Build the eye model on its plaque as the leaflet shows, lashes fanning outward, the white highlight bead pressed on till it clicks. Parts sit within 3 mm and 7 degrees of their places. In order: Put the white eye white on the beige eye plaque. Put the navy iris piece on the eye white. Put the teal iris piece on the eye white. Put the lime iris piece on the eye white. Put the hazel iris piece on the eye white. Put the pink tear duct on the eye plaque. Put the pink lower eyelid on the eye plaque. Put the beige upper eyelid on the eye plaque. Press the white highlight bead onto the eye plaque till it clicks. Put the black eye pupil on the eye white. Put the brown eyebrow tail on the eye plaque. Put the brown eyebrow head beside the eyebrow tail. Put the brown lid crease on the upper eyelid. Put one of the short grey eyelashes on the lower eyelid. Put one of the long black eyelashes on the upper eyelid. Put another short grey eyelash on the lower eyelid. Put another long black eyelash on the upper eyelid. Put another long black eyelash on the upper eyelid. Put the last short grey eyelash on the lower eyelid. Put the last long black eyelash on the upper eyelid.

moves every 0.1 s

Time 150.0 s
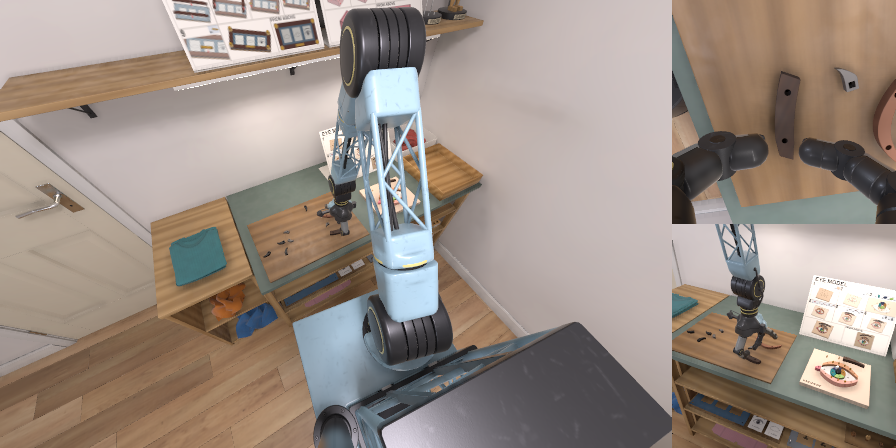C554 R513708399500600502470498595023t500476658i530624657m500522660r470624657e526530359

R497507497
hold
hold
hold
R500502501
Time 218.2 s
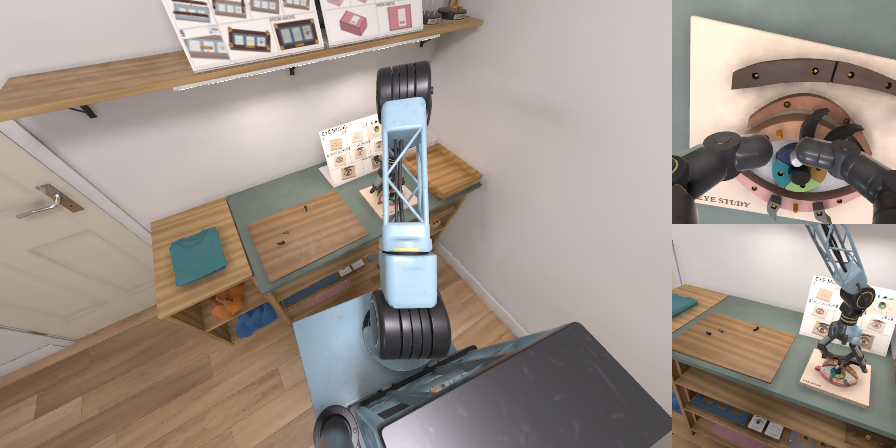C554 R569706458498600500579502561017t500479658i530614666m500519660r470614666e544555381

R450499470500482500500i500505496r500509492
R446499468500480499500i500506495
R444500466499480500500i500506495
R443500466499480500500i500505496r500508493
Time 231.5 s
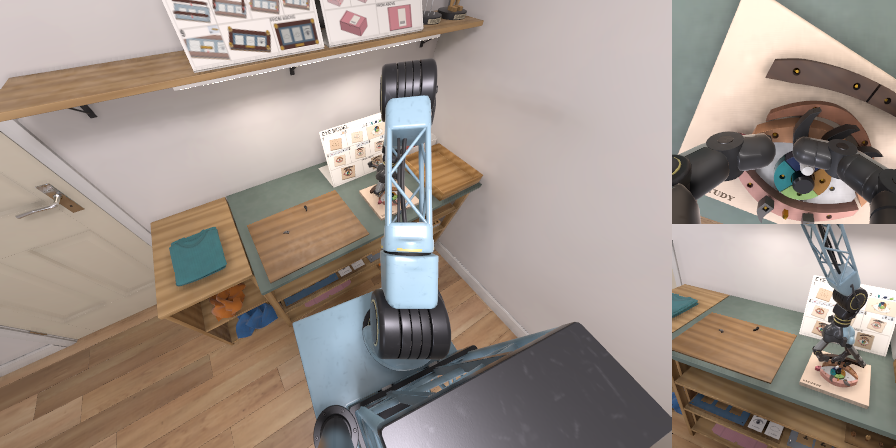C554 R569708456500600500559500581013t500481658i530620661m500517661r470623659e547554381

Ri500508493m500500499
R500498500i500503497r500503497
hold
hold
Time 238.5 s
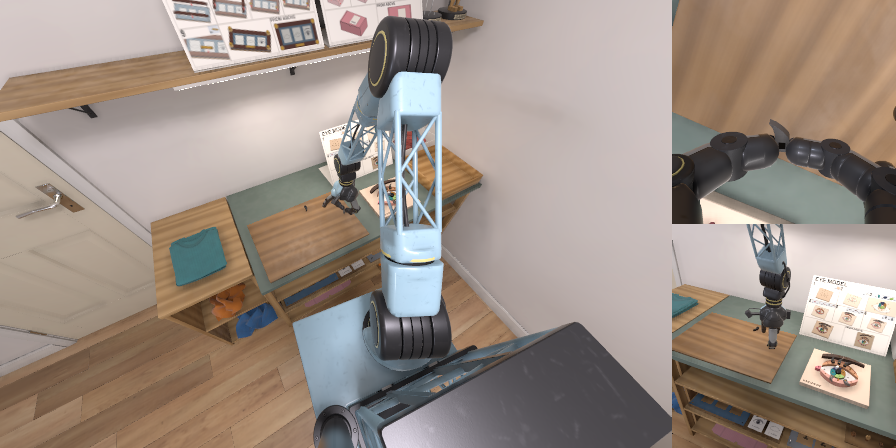C554 R521703421500600500416500554005t500484658i530598675m500512660r470594677e542535365

R559499519500472500500
R560499519500471500500
R563500520501470500500
R563501520501470500500
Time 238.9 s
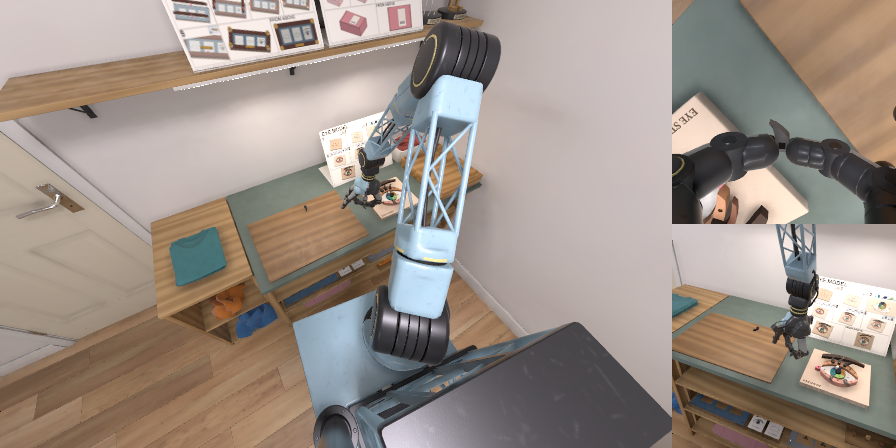C554 R546703429500600500401500516005t500484658i530598675m500512660r470594677e564538367

R564500521501470500500
R564500520500470500500
R562500520500470500500
R559500519500472500500
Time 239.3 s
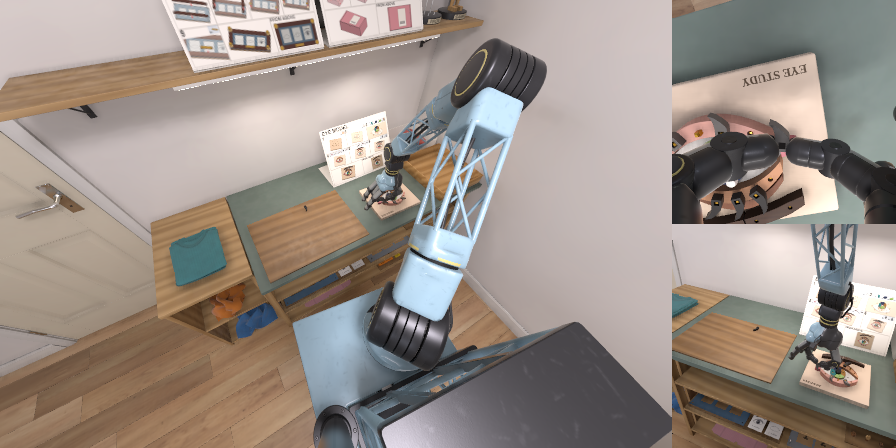C554 R571703437500600499403500474005t500484658i530598675m500512660r470594677e586545365

R549501516501476500500
R537502512501482500500
R522505507501489499500
R511506504501495499500
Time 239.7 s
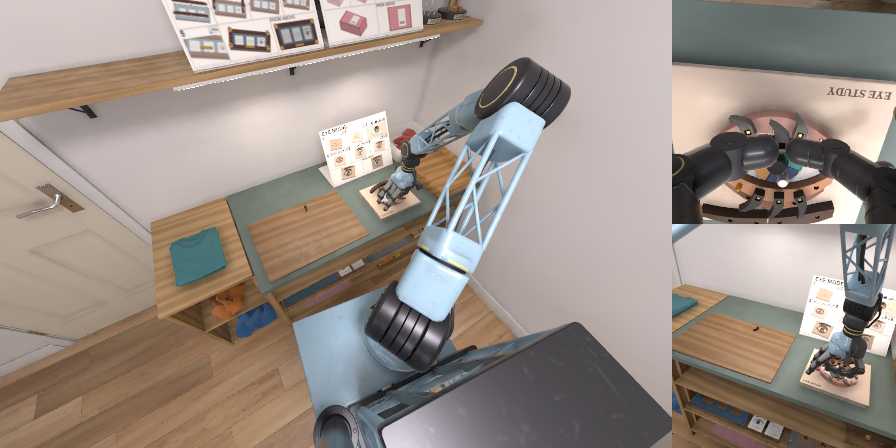C554 R587704442500600500414500450005t500484658i530598675m500512660r470594677e599551363

R503506501
R501503500
R500500500500500500500
hold
hold
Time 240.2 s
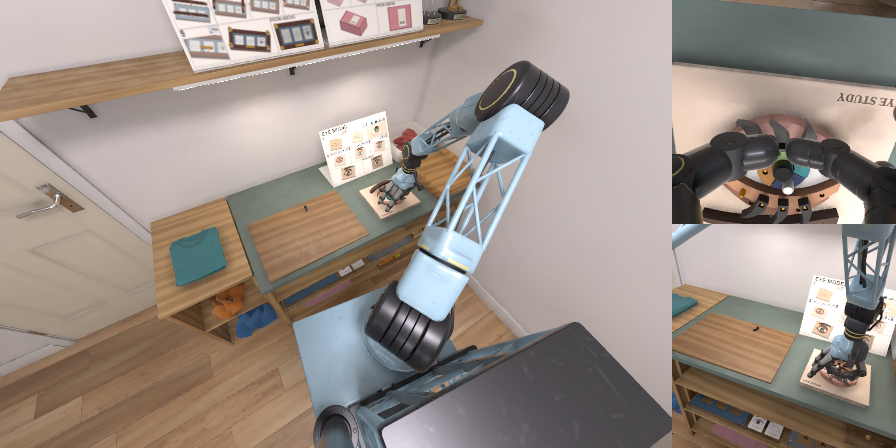C554 R588706443500600500415500448005t500484658i530598675m500512660r470594677e600552364

hold
R499501501500499499500
R499503501500499498500
R499504501500500498500
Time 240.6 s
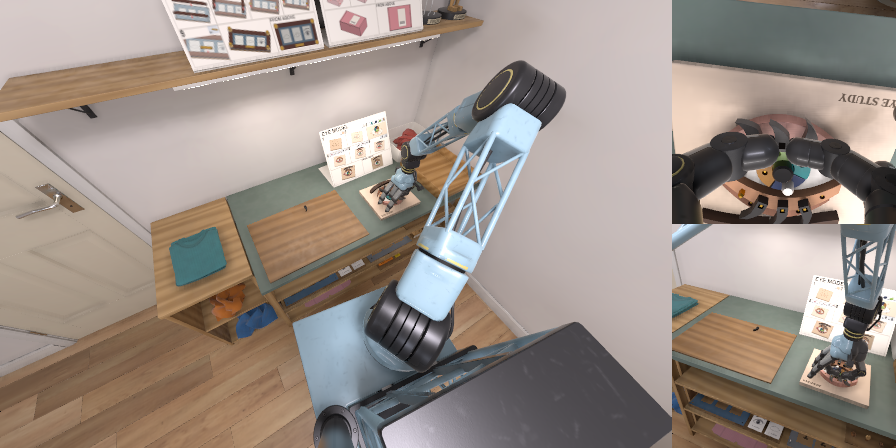C554 R588706443502600500415501447005t500484658i530598675m500512660r470594677e599553365

R499504500
R500504500
R500505500
R500505500
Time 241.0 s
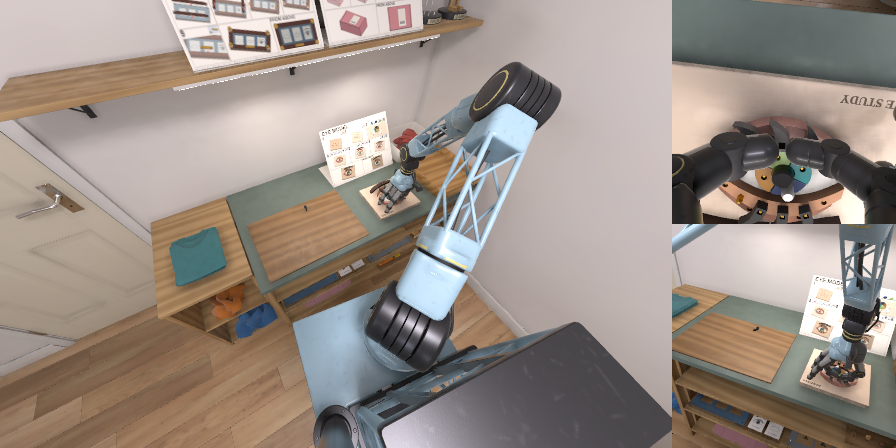C554 R588708443502600500415502448005t500484658i530598675m500512660r470594677e598553366

R500504500
hold
R500501500
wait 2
Ri500499500m500494497
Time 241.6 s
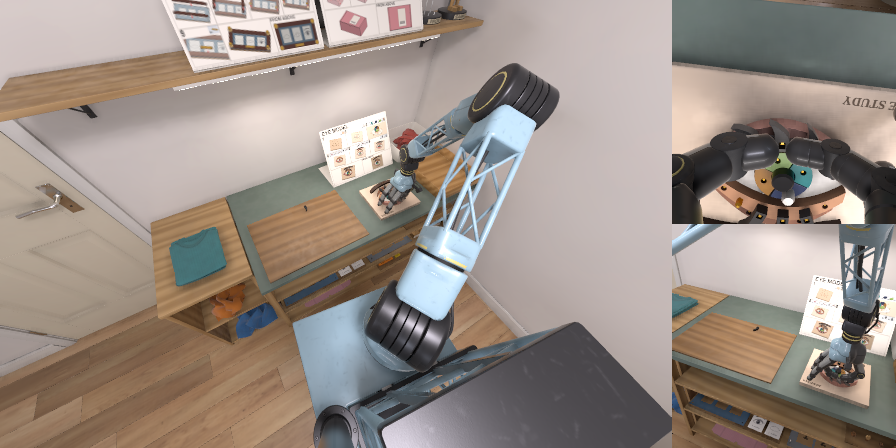C554 R588709443502600500415502448005t500484658i530598675m500512660r470594677e598554366

Rt500502499m500498499
Rt500499500i500501500m500501500
Ri500501500
Rt500498500m500501500
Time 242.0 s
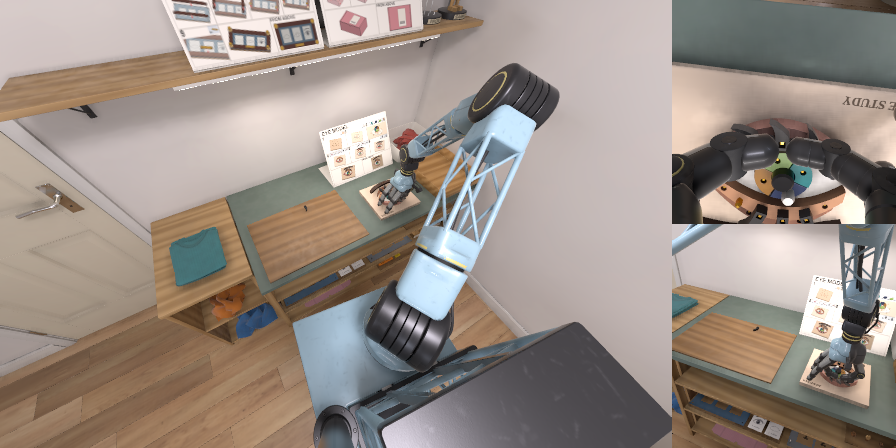C554 R588709443502600500415502448006t500483658i530599675m500512660r470594677e598554366

Rt500496500i500509494m500504500r500511494
Ri500514491m500506500r500518490
Ri500516490m500505500r500523486
Ri500515489r500518488
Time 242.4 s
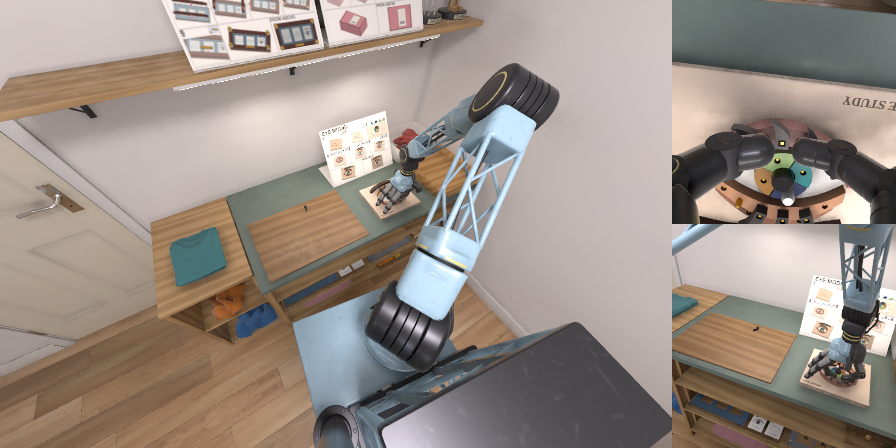C554 R588709443502600500415502448014t500480658i530611667m500517660r470611667e598554366

Ri500512491r500512491
hold
R499497500
R497493499500502500500
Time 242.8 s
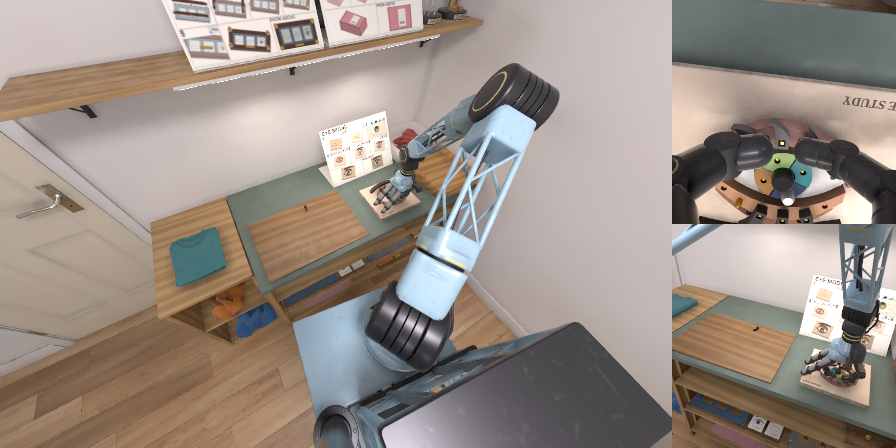C554 R588709443502600500415502448015t500480658i530623658m500518660r470623659e598554366

R490491499500507500500r500501499
R481492499500514500500i500501499
R467496499500524500500r500501499e473491507
R455499498500532500500r500503497
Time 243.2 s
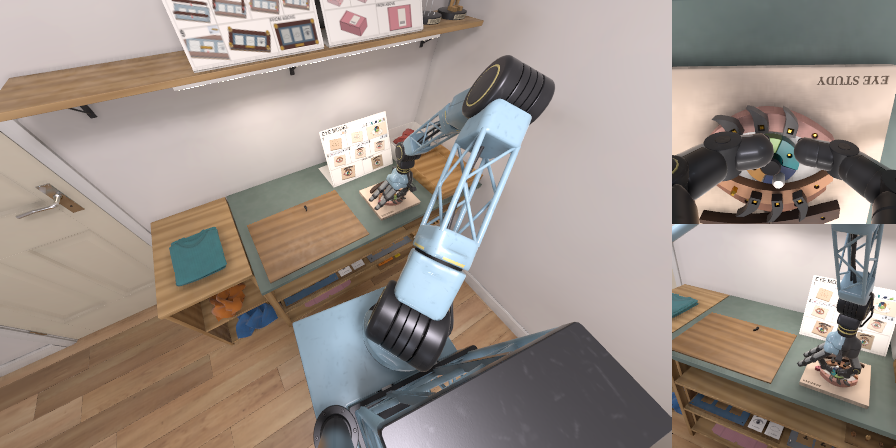C554 R581706443502600500406502465015t500479658i530623658m500518660r470622659e592550367

R446500498500539500500i500502498r500503497
R442499498500542500500r500503497
R441500497499543500500
R441500497500544500500
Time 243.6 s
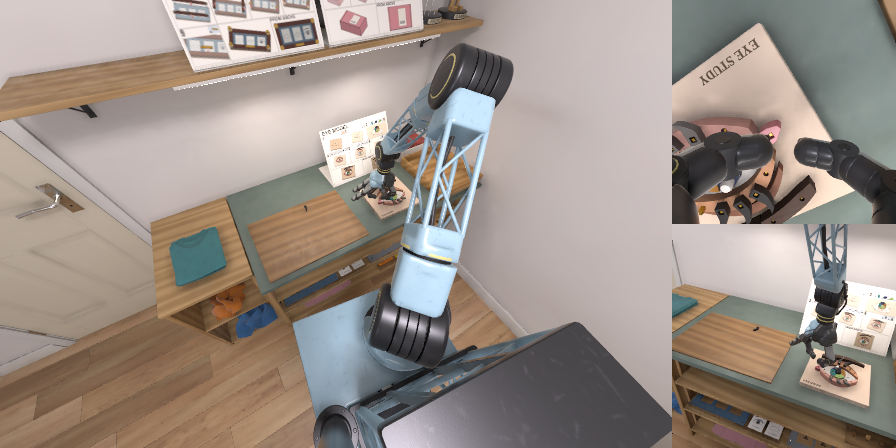C554 R559706442502600499402502521015t500479658i530623659m500518660r470622659e571546372

R440500498500544501500r500504496
R439500497500545501500
R439500497500545500500
R439500497500544500500
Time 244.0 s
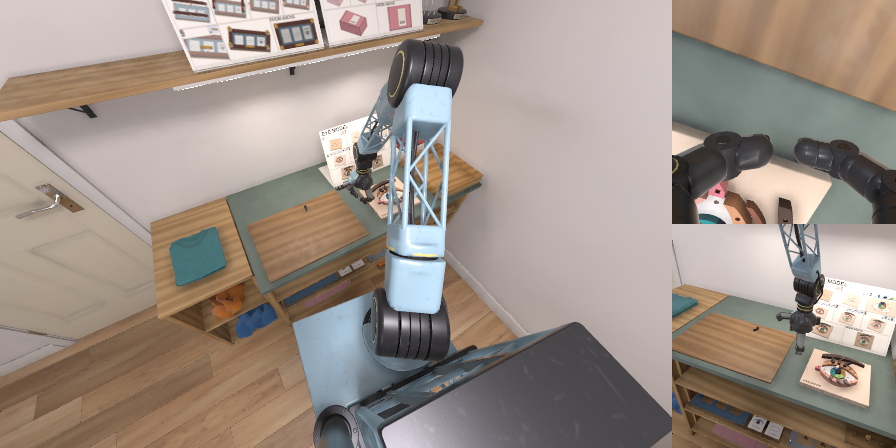C554 R534706441500600499433501575015t500479658i530623659m500518660r470622659e548544374

R440499497500544500500
R442499497500544500500
R441500498500544500500
R440500498500543500500
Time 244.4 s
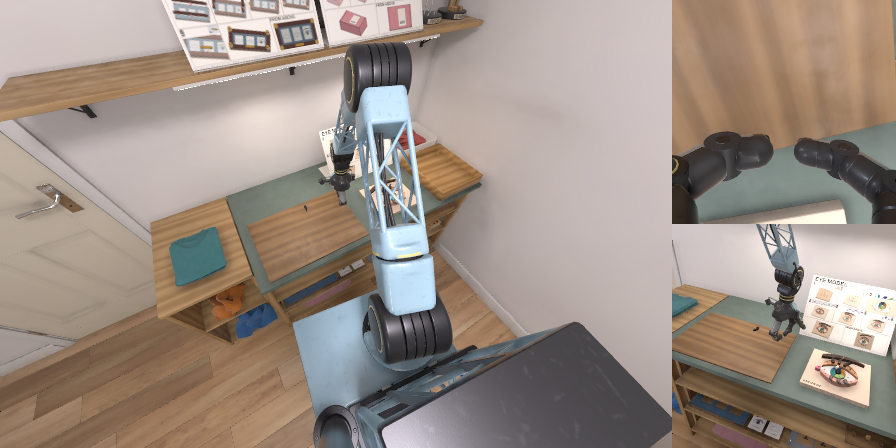C554 R510706440500600499489501599015t500479658i530623659m500518660r470622659e525545372

R441500497500543500500
R441500497501543499500
R442501497501543499500
R444501497500541500500
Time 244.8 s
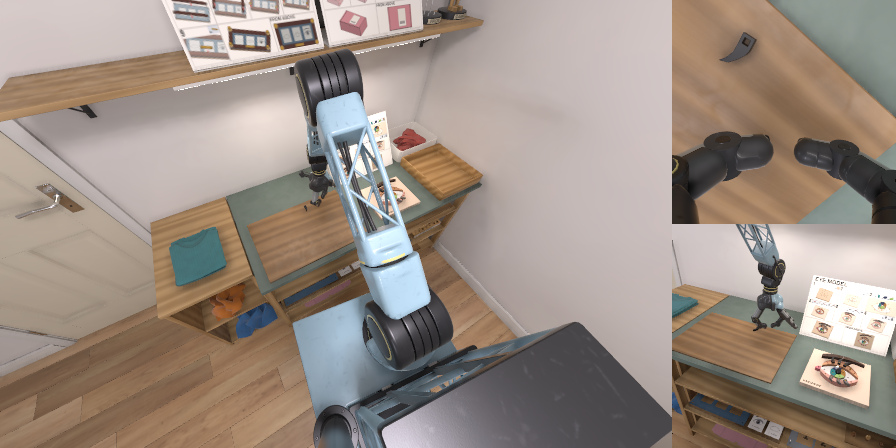C554 R487706439500600500548500588015t500479658i530623659m500518660r470622659e501548367

R452501498500536500500
R463505499500528500500
R474509499501519500500
R487510500501510500500
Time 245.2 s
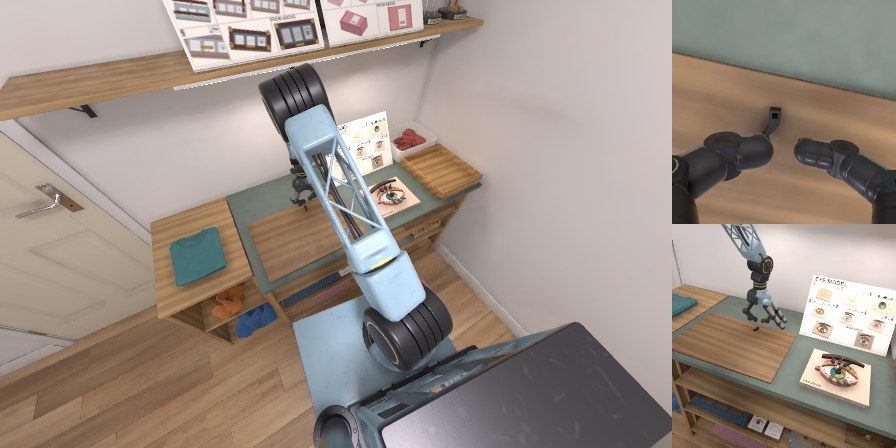C554 R471708438500600500579500561015t500479658i530623659m500518660r470622659e487553362

R496508499
R499505500
hold
R501500500500500500500
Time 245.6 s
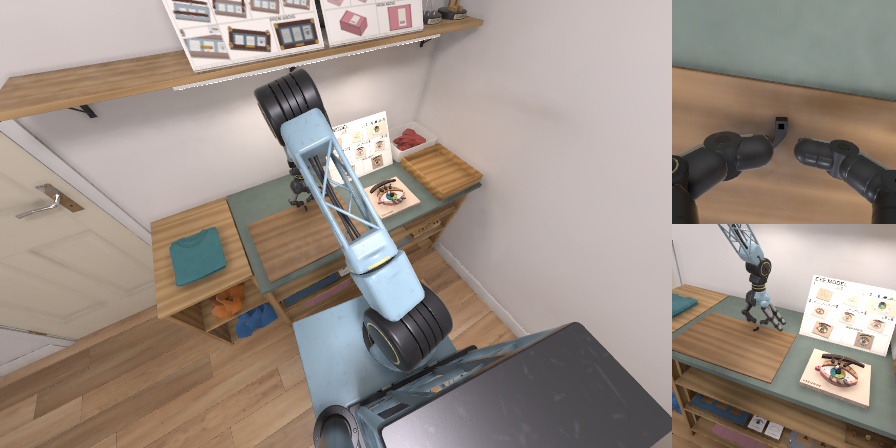C554 R469710438500600500581500558015t500479658i530623659m500518660r470622659e485555363

hold
hold
R499501500
R499503499500499500500
R499508499
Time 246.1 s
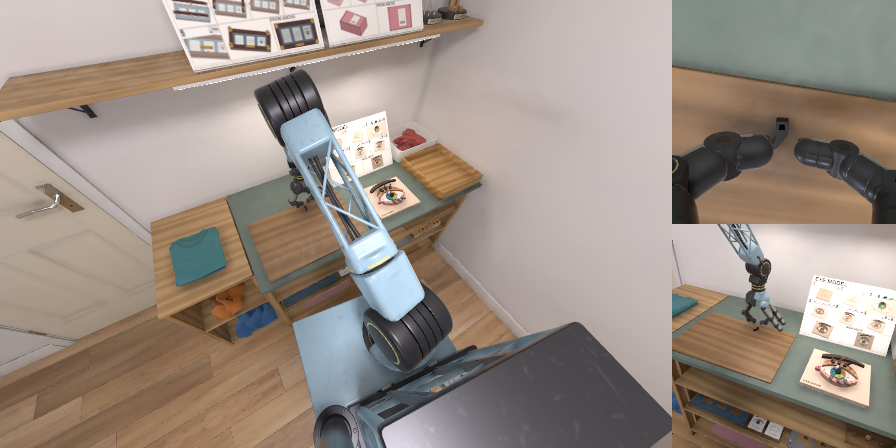C554 R469711438500600500581500559015t500479658i530623659m500518660r470622659e485555363

R499512498500499500500
R499515499
R499515499
R500512500
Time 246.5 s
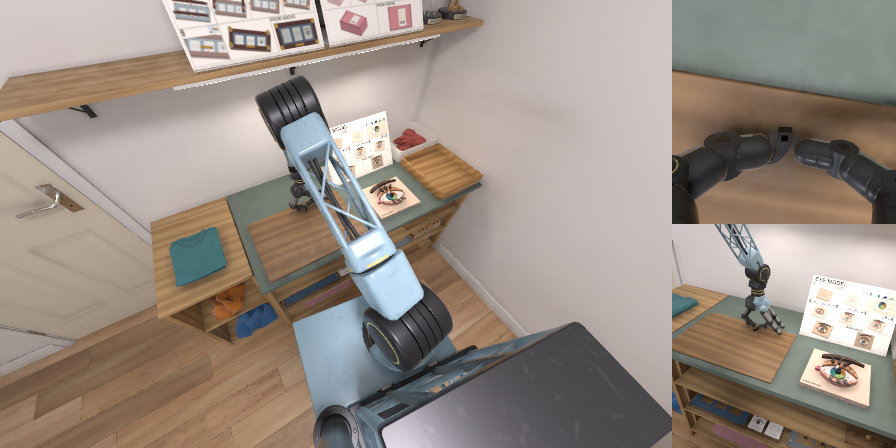C554 R469717437500600500581500559015t500479658i530623659m500518660r470622659e484558365

R500508500
hold
hold
hold
R501500500t500503500i500502498m500497500r500503498
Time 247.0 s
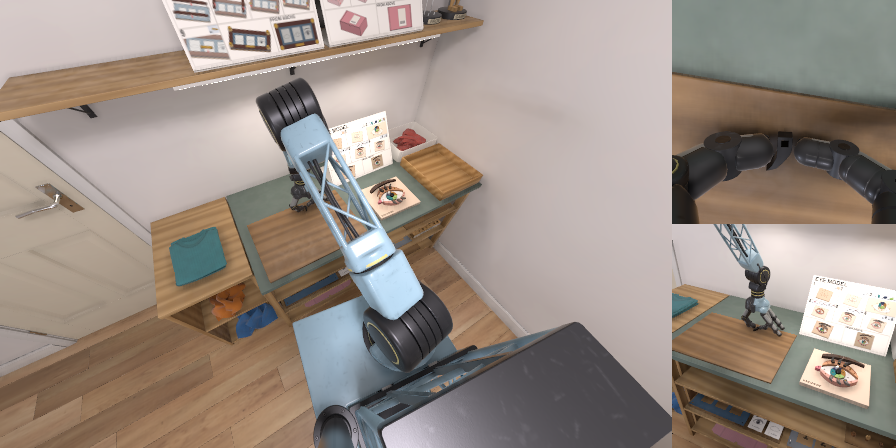C554 R469718437500600500581500559015t500479658i530623659m500518660r470622659e484560366

R501500501t500505500m500495500
Rt500505500
Rt500504500m500495500
R500499500t500499500m500499500
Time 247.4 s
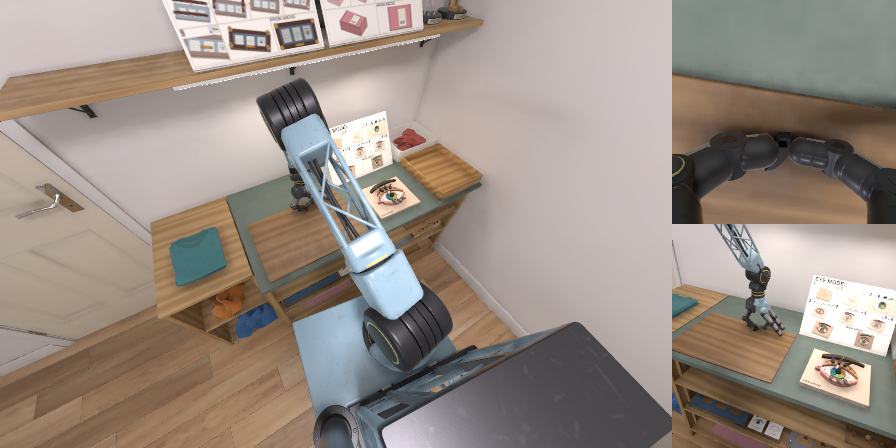C554 R469718438500600500581500559007t500484658i530622660m500514660r470624657e484560366

R500498500t500500499i500502498m500497498r500499501
R500497500t500502498i500499501m500495497r500494505
R501494500t500503498i500497502r500493506
R501485500i500496503m500496498r500492506
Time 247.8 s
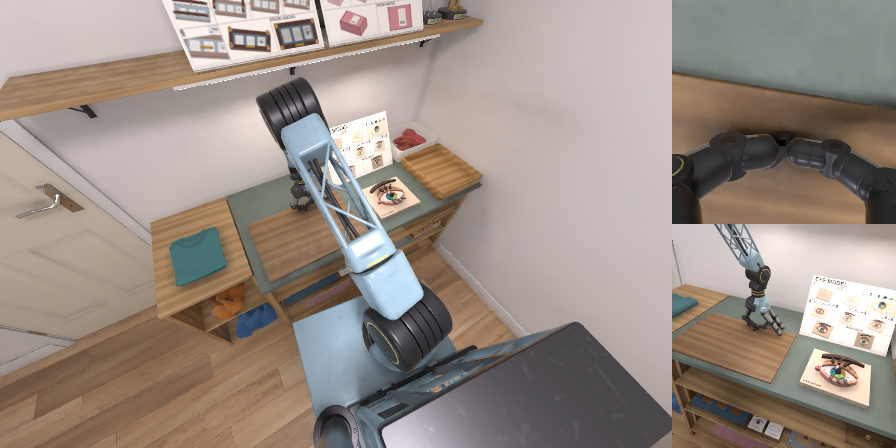C554 R469717438500600500581500559005t500483658i530620661m500512659r470620661e484559365

R502476500500499500500t500504498i500495504m500495498r500492506
R507471501500495500500i500492506m500494497r500492506
R516472503500491500500t500505498i500492506m500493497r500492505
R529479507499484500500i500492505r500492505
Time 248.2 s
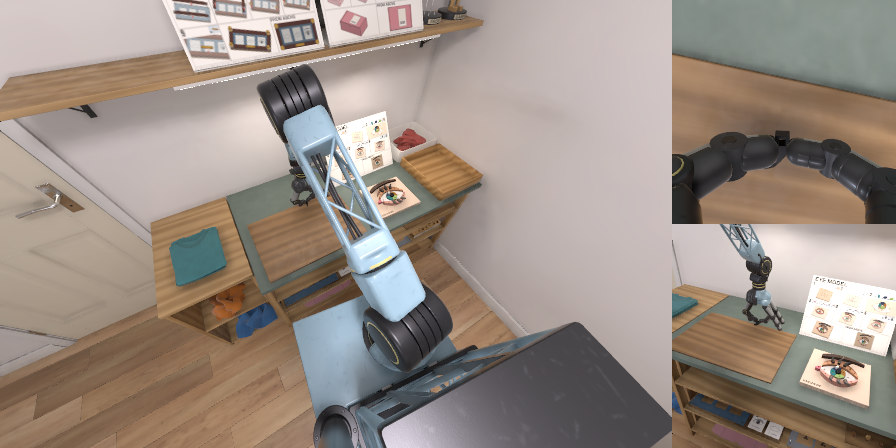C554 R472707438500600500577500564005t500484658i530612667m500512659r470610668e488552362

R541487510499478500500i500493504r500492505
R552494513500471500500i500494504r500492505
R558498514500468500500i500493504r500492504
R561499515500466500500
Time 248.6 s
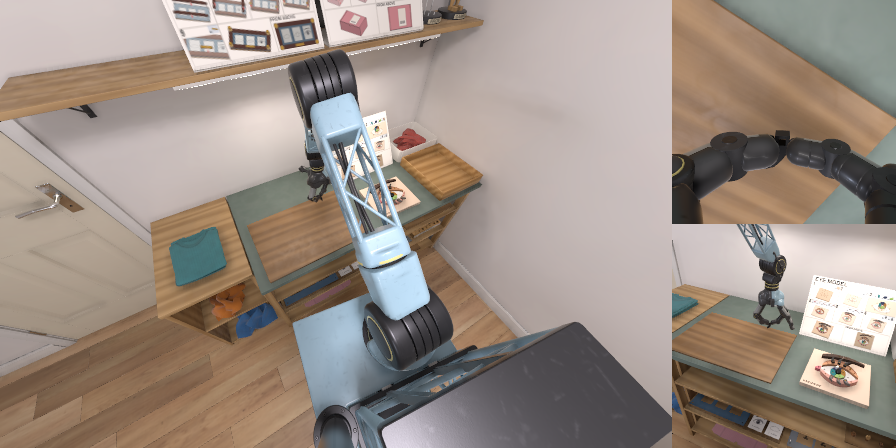C554 R491703443500600500548500588005t500484658i530604672m500512660r470601674e504547367

R562500515499465500500i500497501r500495502
R563500515500465500500i500497501r500496502
R563500515500465501500
R562500514500465501500i500496502
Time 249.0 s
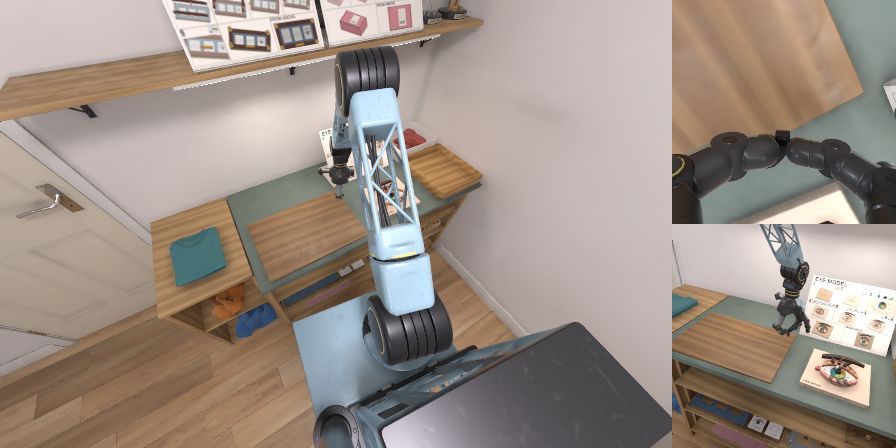C554 R513703448500600500507500600005t500484658i530599674m500512660r470596676e526547374

R562500514500465500500
R562500514500466500500
R562499515500466500500
R563499516500465500500
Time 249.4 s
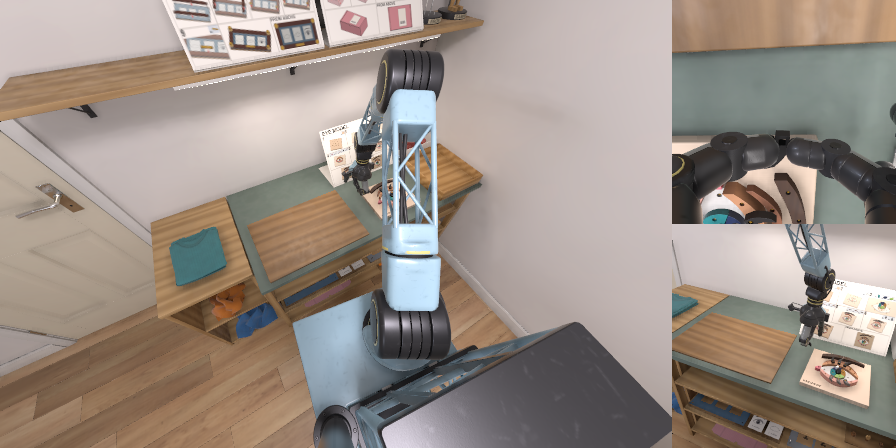C554 R538703454500600500460500591005t500484658i530596676m500512660r470594676e548549377

R562500515501465500500
R562500514501465500500
R562500514501465500500
R560500514500467500500
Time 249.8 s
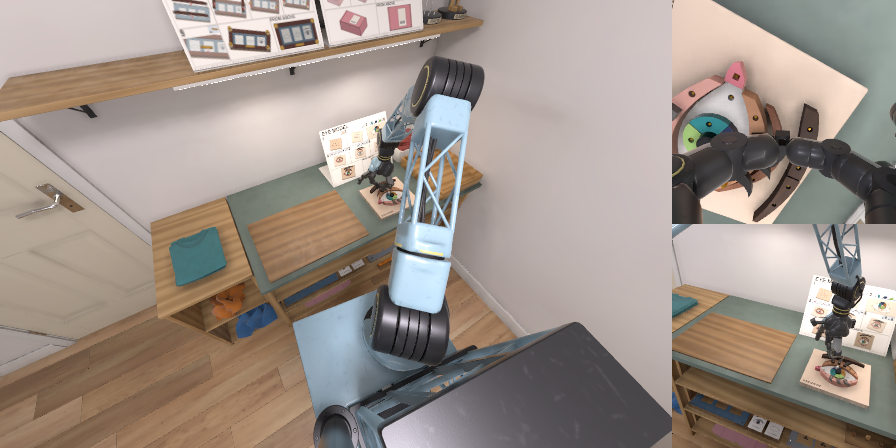C554 R563703460500600500421500561005t500484658i530596676m500512660r470594676e569554378

R555501513500470500500
R544501511501475500500
R532503508501481500500
R519505505500489499500
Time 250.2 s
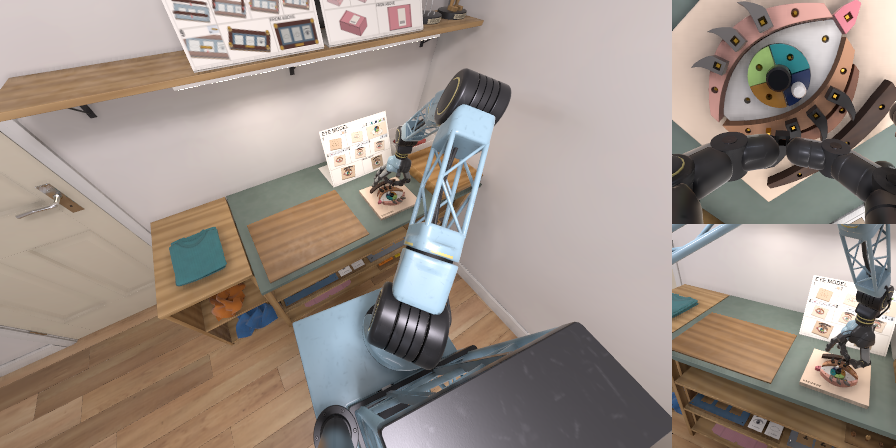C554 R584704465500600500403500523005t500484658i530596676m500512660r470594676e584560377

R509507502500495499500
hold
R500502500
R500500500500500500500
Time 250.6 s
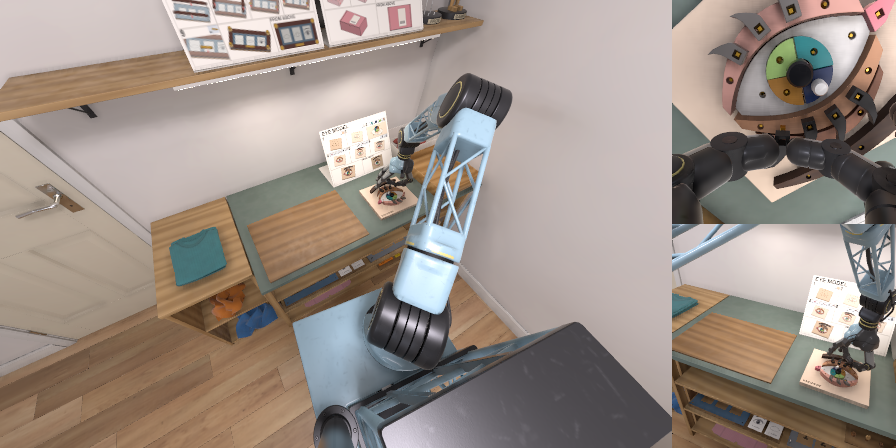C554 R587705466500600500402500518005t500484658i530596676m500512660r470594676e586562378

hold
hold
Ri500506497r500506497
hold
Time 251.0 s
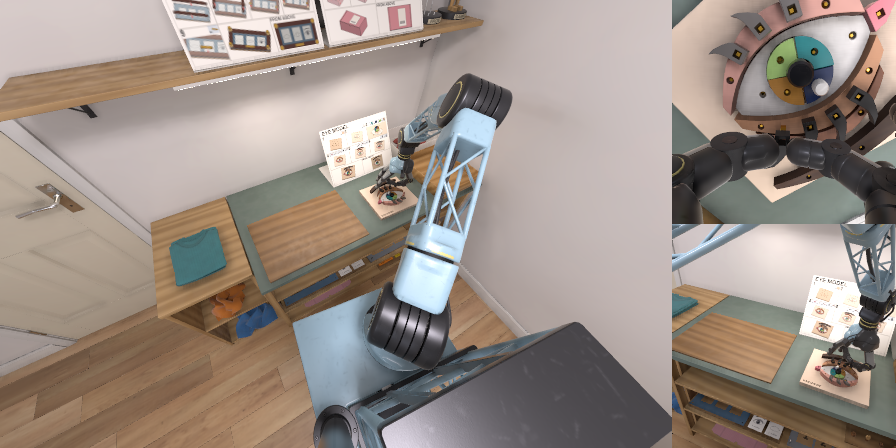C554 R587705466500600500402500518005t500484658i530597676m500512660r470595676e586562377

Ri500506497r500506497
Ri500506497r500506497
Ri500506497r500506497
Ri500505497r500506497
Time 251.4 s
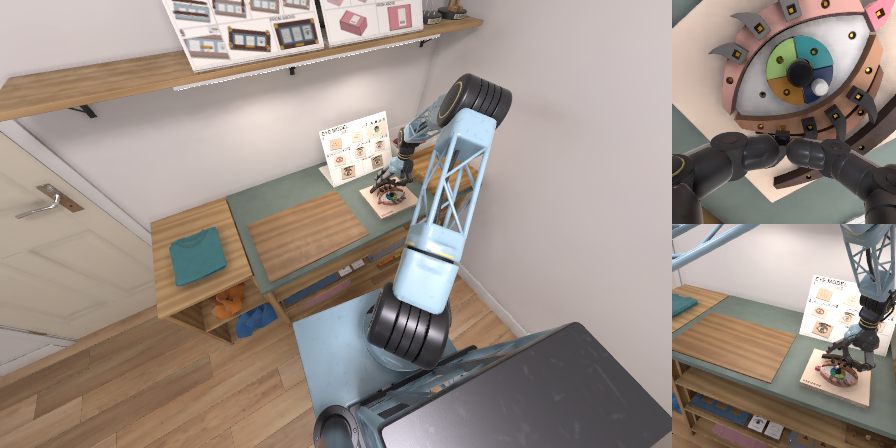C554 R587705466500600500402500518005t500484658i530605672m500512660r470603672e586562377

Ri500505497r500505497
Ri500505496r500505497
hold
hold
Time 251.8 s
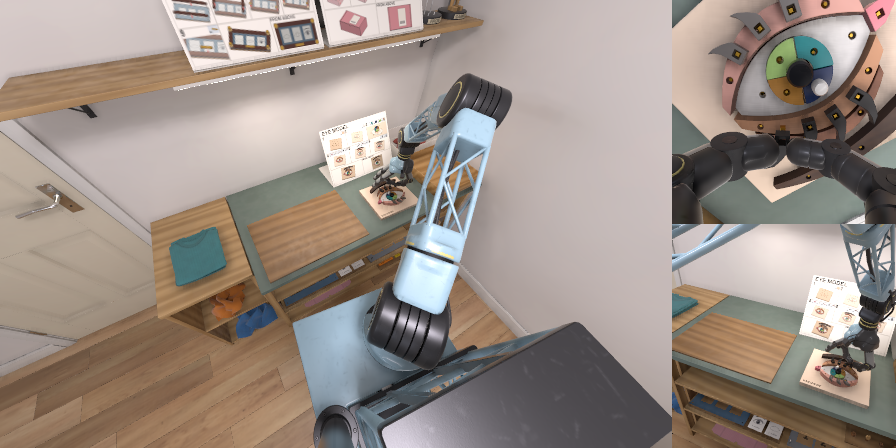C554 R587705466500600500402500518005t500484658i530611667m500512660r470610668e586562377

hold
R500501500499500500500
R500502500
R500504500498500501500
R500504500
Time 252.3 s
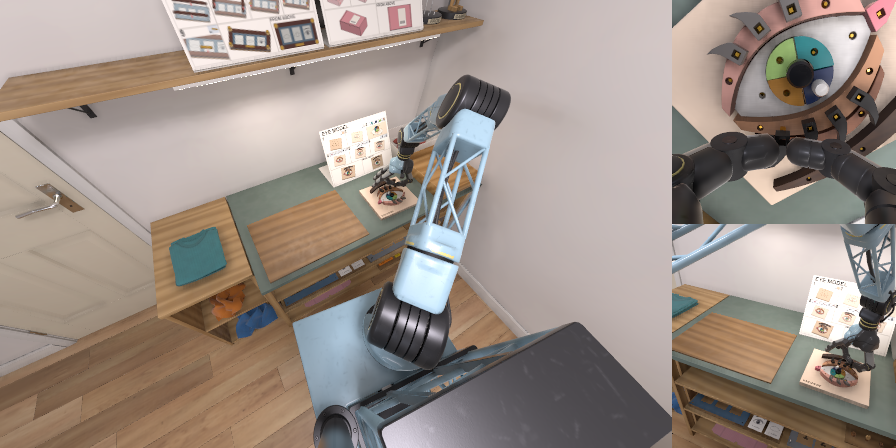C554 R587706466500600498402500518005t500484658i530611667m500512660r470610668e586563378

R501504500
R500503501
R500503500
R500504500
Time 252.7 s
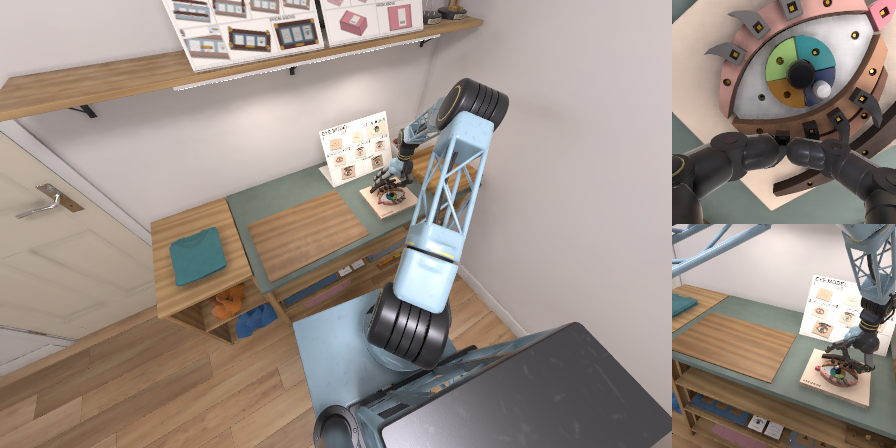C554 R587708466499600498402500518005t500484658i530611667m500512660r470610668e586565379

R500504500
R500503500
hold
hold
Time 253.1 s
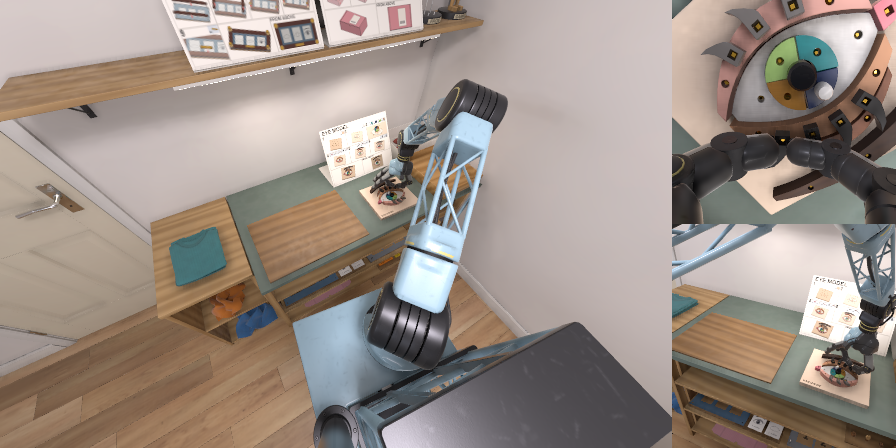C554 R587709466499600498402500518005t500484658i530611667m500512660r470610668e586565379

hold
Rt500502499i500503498m500496498r500503498
Rt500501500i500499500m500499500r500499500
Rt500499500i500499500m500501500r500499500
Ri500499501
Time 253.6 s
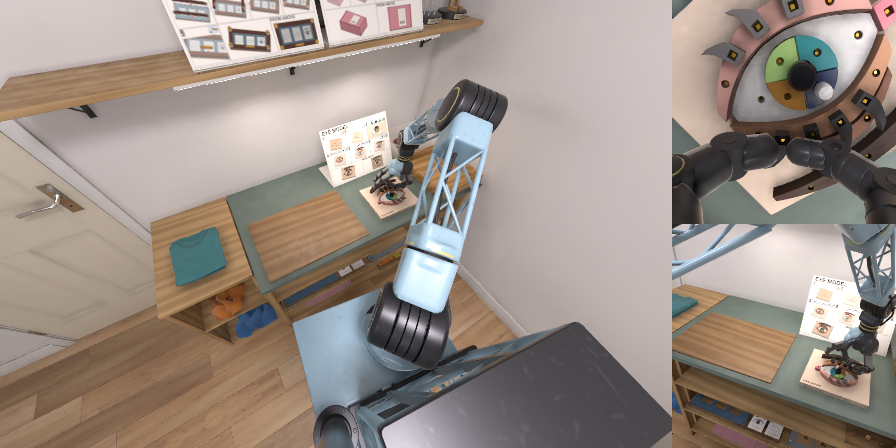C554 R587709466499600498402500518005t500484658i530611667m500512660r470609668e586565379

Rt500498500m500502500
Rt500497500i500506496m500504500r500507496
Ri500509494r500509494
Ri500510493r500511492
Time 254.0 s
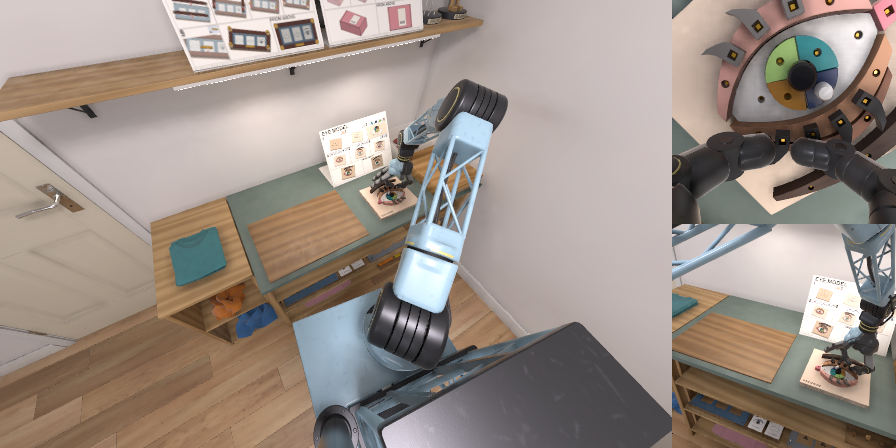C554 R587709466499600498402500518011t500481658i530619662m500516660r470617664e586565379

Ri500507494r500508493
Rr500506495
R500499499501500499500i500503497
R501497499502500499500i500503497r500502498
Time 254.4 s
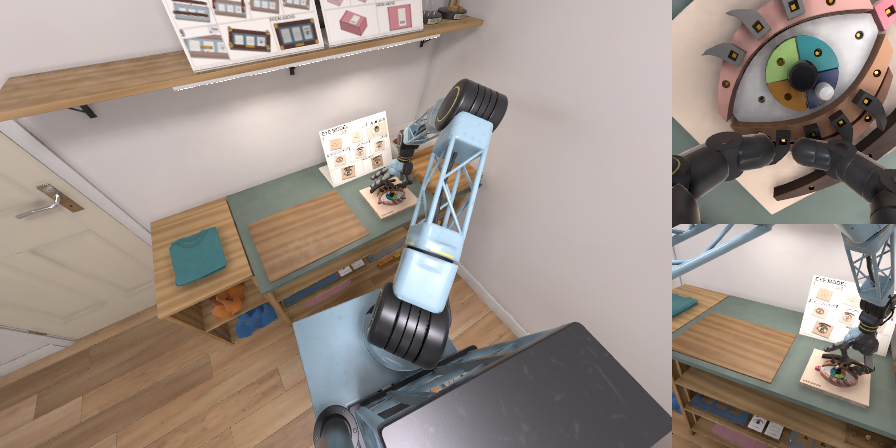C554 R587709466500600498402500518012t500481658i530620661m500516660r470624657e586565379

R503495497i500503497
R506495495501501500500i500503497
R507497494i500503497
R506500493i500503497
